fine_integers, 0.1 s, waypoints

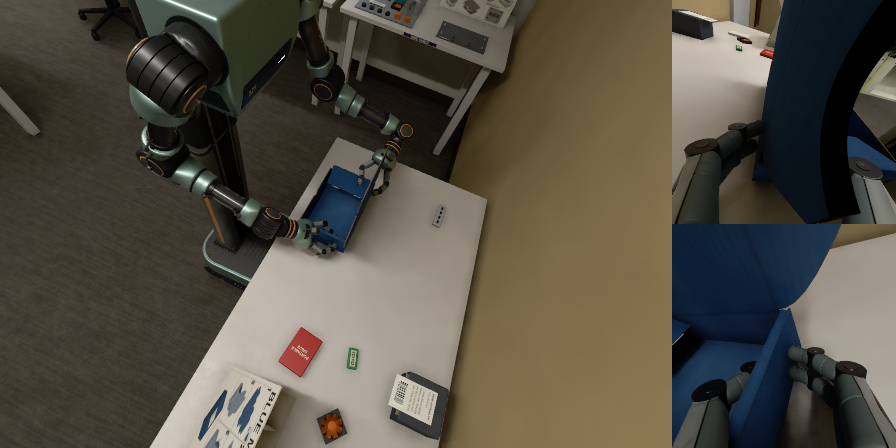R 405 -130 840, 76 38 -52, 30 -92 -24, 15, tips 0 -20 145, 12 12 144, -12 13 144. L 434 113 874, -17 -90 -39, -97 8 23, 41, tips 0 26 146, 12 -28 146, -12 -37 146. Base. Camera 476 -592 1753, -8 50 -86, 91 38 14
40470,-12964,84038,-24562,-2257,-12850,1536,0,-2006,14495,1151,1231,14436,-1152,1250,14405,43438,11254,87408,14971,-13990,7268,4138,0,2587,14564,1152,-2822,14646,-1151,-3700,14638,0,0,0

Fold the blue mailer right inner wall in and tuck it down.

40095,-12914,83004,-23957,-2747,-13791,1541,0,-1964,14455,1152,1212,14350,-1152,1250,14324,43249,11379,87036,14965,-14075,7288,3885,0,2358,14534,1151,-2604,14635,-1152,-3669,14643,7,7,3
